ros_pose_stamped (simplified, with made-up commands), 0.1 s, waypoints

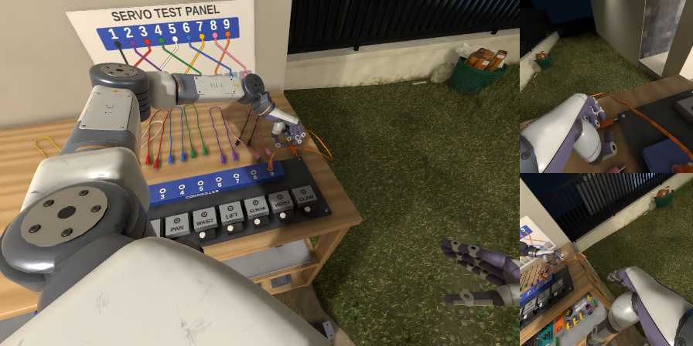R 426 -143 106, -21 82 -53, 98 15 -15, 96, tips 15 -12 123, 21 106 124, 4 106 125, -13 107 122, -28 104 102. L 575 313 29, -24 -37 -90, -84 54 0, 10, tips 18 -29 107, 17 -65 108, 6 -43 74, -10 -40 66, -21 -39 59. Base. Head 40 50. Camera 110 50 526, 49 41 -77, 64 -77 0
right_pose: {position: {x: 0.4261, y: -0.1428, z: 0.1059}, orientation: {x: -0.597, y: -0.640, z: -0.262, w: 0.407}}
right_gripper: {position: 0.0960}
right_thumb: {thumb_x: 0.0150, thumb_y: -0.0121, thumb_z: 0.1231}
right_index: {index_x: 0.0211, index_y: 0.1057, index_z: 0.1242}
right_middle: {middle_x: 0.0040, middle_y: 0.1063, middle_z: 0.1253}
right_ring: {ring_x: -0.0125, ring_y: 0.1067, ring_z: 0.1216}
right_little: {little_x: -0.0281, little_y: 0.1044, little_z: 0.1022}
left_pose: {position: {x: 0.5748, y: 0.3126, z: 0.0288}, orientation: {x: 0.467, y: -0.854, z: 0.109, w: 0.200}}
left_gripper: {position: 0.0099}
left_thumb: {thumb_x: 0.0177, thumb_y: -0.0293, thumb_z: 0.1067}
left_index: {index_x: 0.0175, index_y: -0.0651, index_z: 0.1077}
left_middle: {middle_x: 0.0064, middle_y: -0.0434, middle_z: 0.0744}
left_ring: {ring_x: -0.0098, ring_y: -0.0404, ring_z: 0.0656}
left_little: {little_x: -0.0212, little_y: -0.0388, little_z: 0.0594}
base: {forward: 0.0000, left: 0.0000, turn_left: 0.000}
head: {pan: 0.696, tilt: 0.874}

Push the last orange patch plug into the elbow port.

right_pose: {position: {x: 0.4253, y: -0.1427, z: 0.1062}, orientation: {x: -0.597, y: -0.642, z: -0.260, w: 0.406}}
right_thumb: {thumb_x: 0.0149, thumb_y: -0.0120, thumb_z: 0.1231}
left_pose: {position: {x: 0.5834, y: 0.3062, z: 0.0017}, orientation: {x: 0.463, y: -0.854, z: 0.114, w: 0.209}}
left_gripper: {position: 0.0106}
left_thumb: {thumb_x: 0.0172, thumb_y: -0.0286, thumb_z: 0.1069}
left_index: {index_x: 0.0176, index_y: -0.0653, index_z: 0.1078}
left_middle: {middle_x: 0.0064, middle_y: -0.0435, middle_z: 0.0738}
left_ring: {ring_x: -0.0099, ring_y: -0.0404, ring_z: 0.0655}
left_little: {little_x: -0.0213, little_y: -0.0398, little_z: 0.0581}
base: {forward: 0.0000, left: 0.0000, turn_left: 0.001}
head: {pan: 0.694, tilt: 0.873}
